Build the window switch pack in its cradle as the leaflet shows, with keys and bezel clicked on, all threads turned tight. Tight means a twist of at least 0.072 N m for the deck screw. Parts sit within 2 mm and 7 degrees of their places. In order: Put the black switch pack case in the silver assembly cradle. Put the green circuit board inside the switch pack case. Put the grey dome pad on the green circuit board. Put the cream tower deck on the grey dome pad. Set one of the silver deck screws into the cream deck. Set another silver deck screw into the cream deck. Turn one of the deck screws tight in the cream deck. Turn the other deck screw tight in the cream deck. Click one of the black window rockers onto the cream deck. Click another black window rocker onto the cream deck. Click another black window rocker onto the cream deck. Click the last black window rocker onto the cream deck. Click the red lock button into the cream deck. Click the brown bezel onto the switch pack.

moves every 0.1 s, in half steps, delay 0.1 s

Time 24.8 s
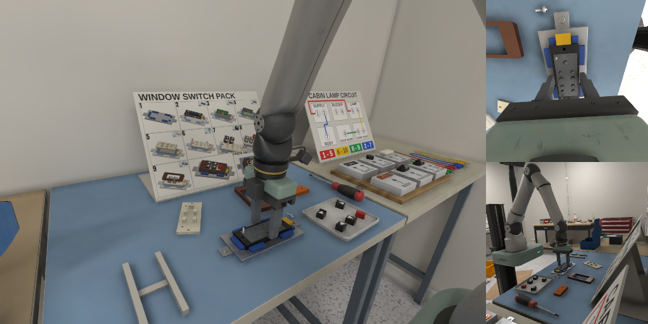C521 R517581362500600500556500417050e539443325

R500498500
R500484500
R498470500500498500500
R491470502498494500500
R480478506498486500514
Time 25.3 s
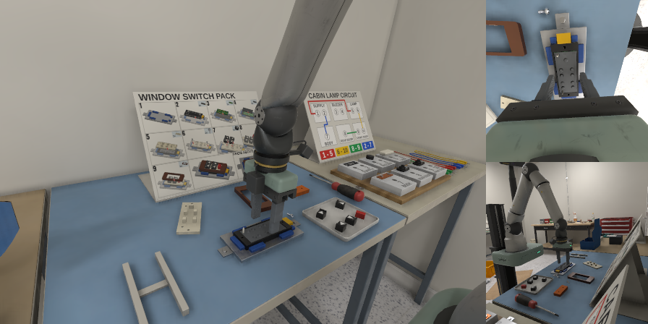C521 R517576362500600500558500419050e541440322

R460488515500470500500
R439496521500456500500
R415502528500440500500
R400502533500428500500e472532537
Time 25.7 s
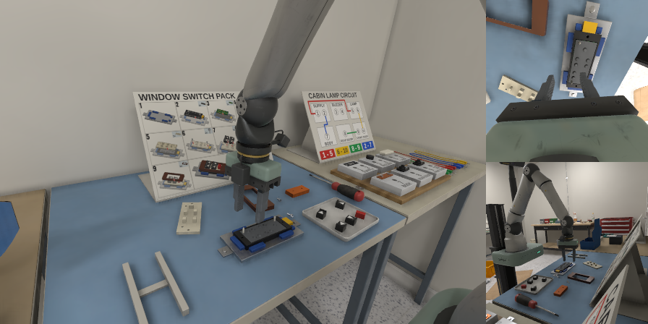C521 R504575367500600499581499442064e537443325

R395500534500424500500
R399502535500426502500
R411506529500434502500
R428510524500448500500
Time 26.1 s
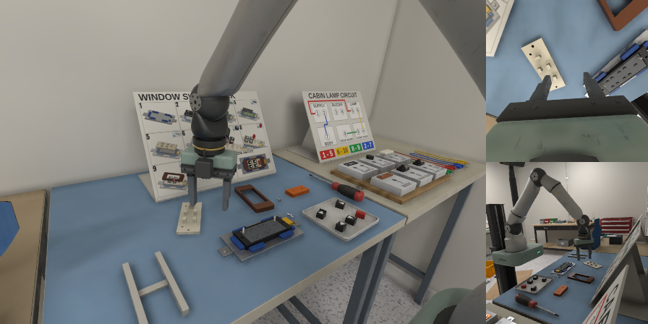C521 R480575375501600499600499498064e531452334

R452516517502466500500
R474520509502480502500
R489516504500492502500
R498508502
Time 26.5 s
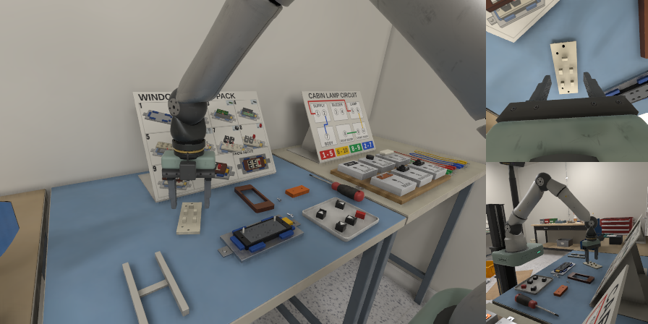C521 R475579377500600499599500512064e527458337

R500504500
hold
hold
hold
hold
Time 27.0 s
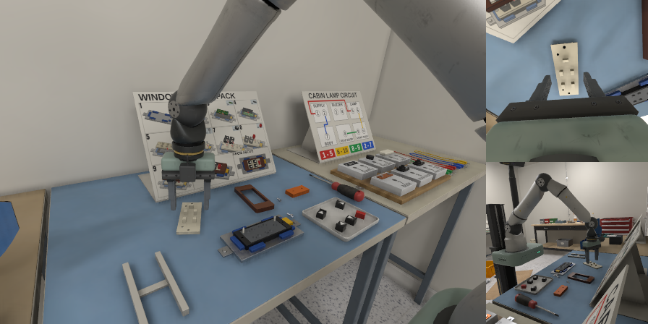C521 R475579377500600499599500511064e527458338

R500506498
R500512498502500500500
R500522500
R500526500
R500522502
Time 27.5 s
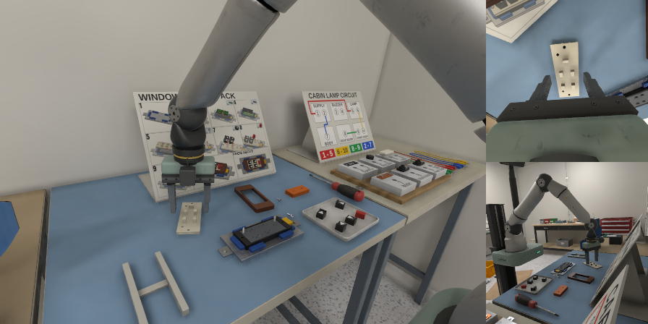C521 R475583376500600500599500511064e525460338

R500514500
R500508500
hold
hold
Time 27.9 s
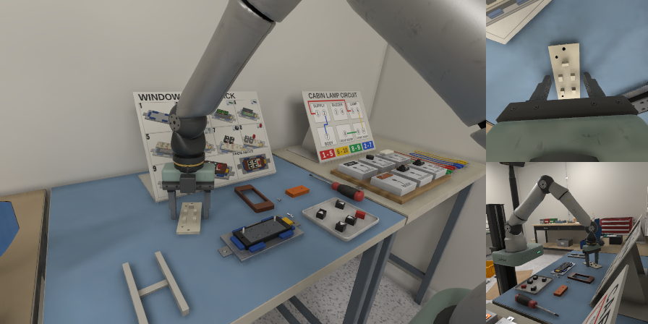C521 R475586376500600500599500511064e525461339

R500500500500500500479
hold
hold
hold
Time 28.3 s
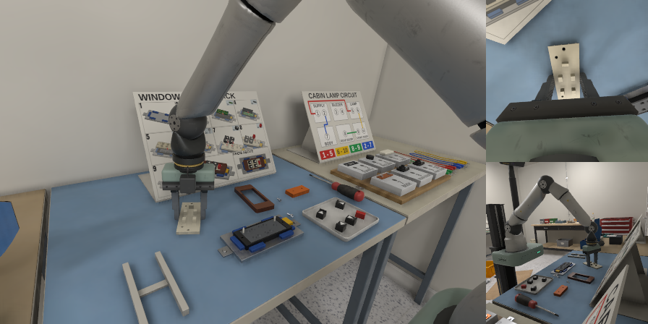C521 R475586376500600500599500511049e525461339

R500500500500500500492
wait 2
R500476500
R502452498
R509446496500506500500
R520456494500514500500
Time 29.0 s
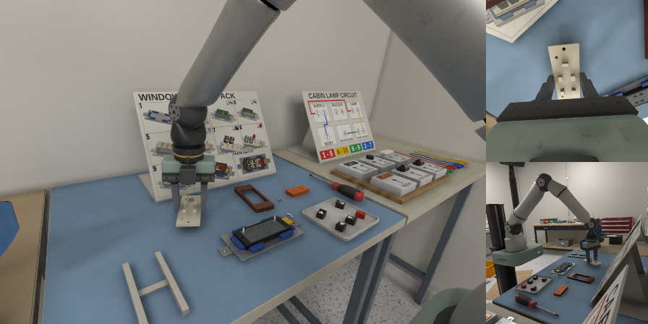C521 R476577376500600501600500509049e528456336

R539474487500528500500
R561490479500544500500
R583500472498562500500
R598502466498574500500
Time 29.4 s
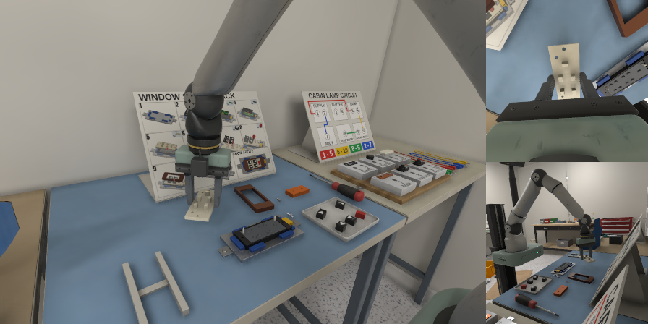C521 R488574372500600500597500477049e533449330

R605500464500576500500
R603500465500574498500
R590502469500566498500
R570506475500554498500
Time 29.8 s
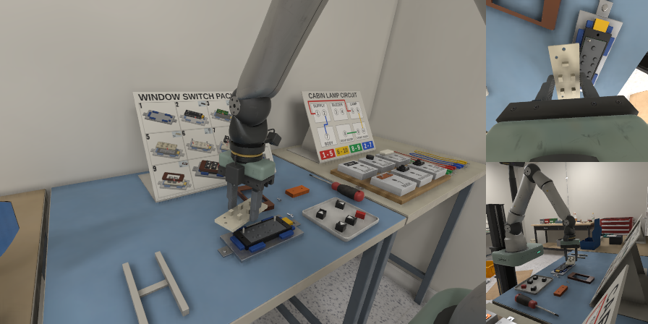C521 R510575364500600501570500429049e540441322

R546508483498534500500
R526508491498518500500
R513508498500508498500
hold
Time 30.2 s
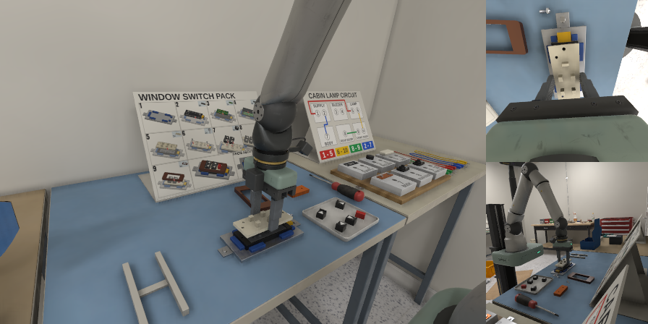C521 R517576362501600500556500417049e541440321

R500502500500500500500
hold
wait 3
R500502500
R500506500500502502500
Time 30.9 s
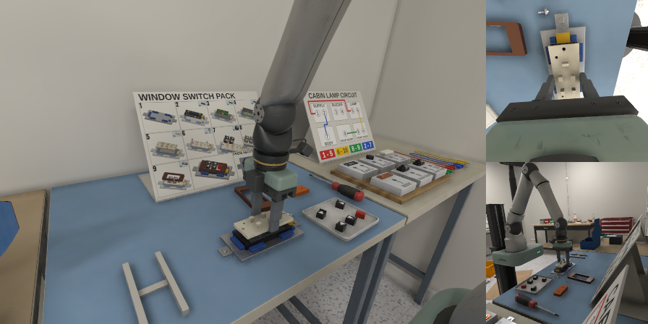C521 R517577362501600500556500417049e541440322

R500510500
R500512500
R500512500
R500512500
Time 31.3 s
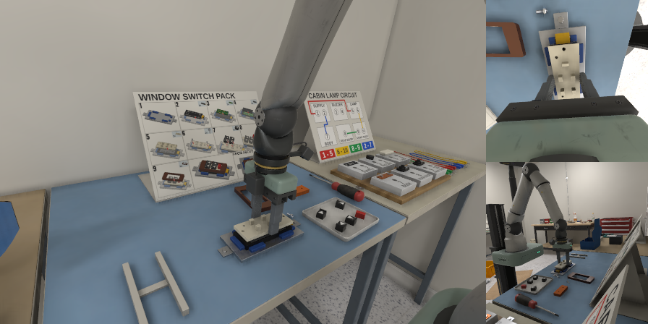C521 R517579362500600500555500417049e540442324

R500510500
R500508500
hold
hold
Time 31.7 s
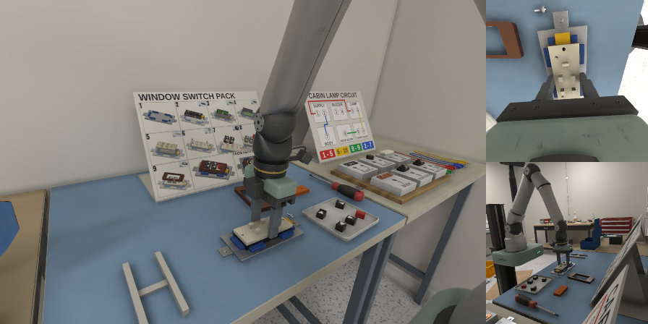C521 R517581362500600500555500417049e539442324

R500502500500500500510
R500502500500500500509
hold
hold
